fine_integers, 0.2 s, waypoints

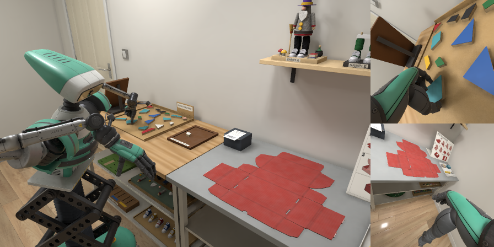R 404 -290 226, 0 0 -100, 100 0 0, 96, tips 15 -12 123, 21 106 124, 4 106 125, -13 107 122, -28 104 102. L 143 660 28, -22 -5 -97, 25 -97 -1, 33, tips 15 -13 124, 15 -80 125, 7 -43 74, -10 -40 66, -21 -40 59. Base. Camera 624 -1036 725, -6 92 -39, 100 5 -3
40365,-28976,22564,-22208,-22214,4,9600,1493,-1202,12307,2112,10564,12424,394,10632,12533,-1255,10667,12163,-2816,10435,10224,14286,65977,2794,30786,3943,-3530,3309,1473,-1338,12436,1520,-7982,12512,655,-4312,7431,-984,-4021,6569,-2098,-3952,5933,0,0,0

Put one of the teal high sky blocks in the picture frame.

40374,-28975,22562,-22209,-22214,1,9600,1492,-1200,12307,2112,10562,12425,393,10631,12533,-1256,10665,12164,-2816,10434,10224,14285,65979,2801,30786,3944,-3528,1614,1573,-2461,12337,1621,-6942,12414,655,-4312,7184,-984,-4021,6322,-2097,-3952,5736,3,-1,-5
